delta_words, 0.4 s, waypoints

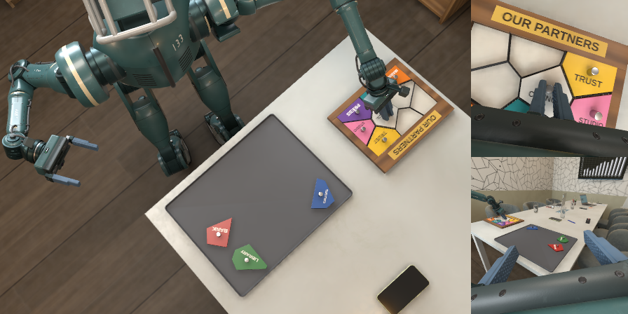R -520 1246 367, 96 7 -27, -24 -28 -93, 110. L 376 1481 583, 36 87 -34, -69 1 -72, 13. Base. Camera 2271, -8 95 29, 100 8 0

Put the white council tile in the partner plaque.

R right 0 L down 3 close 6 B500500500
